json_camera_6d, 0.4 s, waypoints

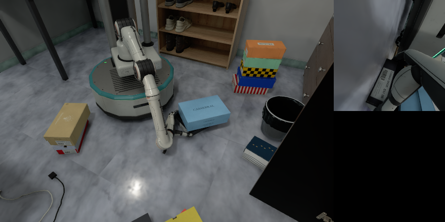R 118 99 1363, 81 -6 59, -50 -59 63, 136, tips 23 -28 168, 29 158 171, 6 161 170, -18 161 167, -40 152 143. Base. Camera 1060, -2 -72 -70
{"arm": {"position": [0.118, 0.099, 1.363], "rotation": [-0.312, 0.805, 0.504, -0.501, -0.590, 0.633], "gripper": 0.136, "thumb": [0.023, -0.028, 0.168], "index": [0.029, 0.158, 0.171], "middle": [0.006, 0.161, 0.170], "ring": [-0.018, 0.161, 0.167], "little": [-0.040, 0.152, 0.143]}, "base": [0.000, 0.000, 0.000]}

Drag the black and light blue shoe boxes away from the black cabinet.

{"arm": {"position": [0.117, 0.099, 1.365], "rotation": [-0.310, 0.807, 0.502, -0.500, -0.588, 0.635], "gripper": 0.136, "thumb": [0.019, -0.005, 0.174], "index": [0.030, 0.139, 0.177], "middle": [0.006, 0.156, 0.170], "ring": [-0.016, 0.150, 0.171], "little": [-0.040, 0.152, 0.143]}, "base": [-0.018, 0.003, 0.026]}
